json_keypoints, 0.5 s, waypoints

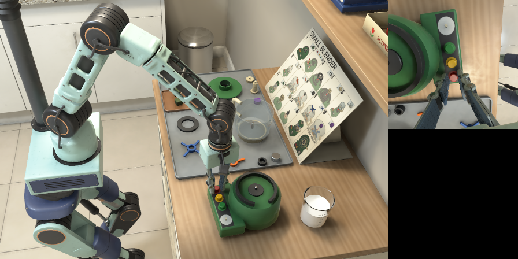R 443 -191 75, 0 1 -100, -98 -19 0, 21. Base. Camera 246 -964 1080, 12 71 -70, 99 -16 0
{"arm": {"points": [442.3, -191.6, 195.1, 462.9, -187.0, 75.2, 422.2, -194.9, 75.1]}, "base": [0.0, 0.0, 0.000]}

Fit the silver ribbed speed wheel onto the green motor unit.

{"arm": {"points": [450.4, -187.3, 229.3, 470.9, -182.7, 109.4, 430.2, -190.6, 109.2]}, "base": [-0.1, 0.2, 0.000]}
